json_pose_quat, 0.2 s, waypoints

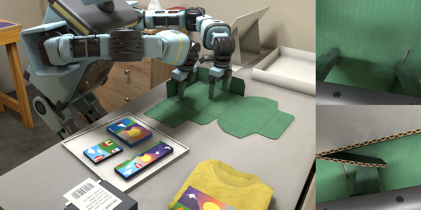R 468 34 22, -12 10 -99, 23 97 7, 0. L 598 133 15, 1 0 -100, 22 98 0, 100. Base. Camera 859 -1009 591, -37 79 -49, 90 44 3
{"right": {"position": [0.468, 0.034, 0.022], "rotation": [0.064, -0.114, -0.990, -0.043], "gripper": 0.000}, "left": {"position": [0.598, 0.133, 0.015], "rotation": [0.004, 0.111, 0.994, 0.000], "gripper": 0.100}, "base": [0.000, 0.000, 0.000]}

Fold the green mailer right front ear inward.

{"right": {"position": [0.493, 0.003, 0.023], "rotation": [0.047, -0.114, -0.987, -0.099], "gripper": 0.001}, "left": {"position": [0.598, 0.133, -0.001], "rotation": [-0.001, 0.112, 0.994, 0.000]}}
